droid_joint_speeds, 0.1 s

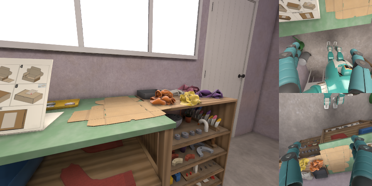R joints 126 63 -54 105 127 -115 -6, 343 -135 1234, 1 0 -100, 0 100 0, 126, tips 0 -75 146, 12 74 147, -12 74 147. L joints 139 65 -82 73 -60 116 -45, 471 220 1277, 1 0 -100, 0 -100 0, 126, tips 0 75 145, 12 -74 147, -12 -74 147. Torso joints 452. Base. Head -9 10. Camera 197 -15 1051, 97 -16 -18, -16 -99 0

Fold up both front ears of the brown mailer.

[-0.19, -0.07, 0.06, -0.02, -0.12, 0.00, -0.03, 0.00, 0.000, 0.000, 0.000, 0.000, 0.000, 0.000, 0.000, 0.000, 0.000, -0.19, -0.06, 0.10, -0.06, -0.09, -0.01, -0.04, 0.00, 0.000, 0.000, 0.000, 0.000, 0.000, 0.000, 0.000, 0.000, 0.000, 0.016, 0.000, 0.000, 0.00, 0.00, 0.00]
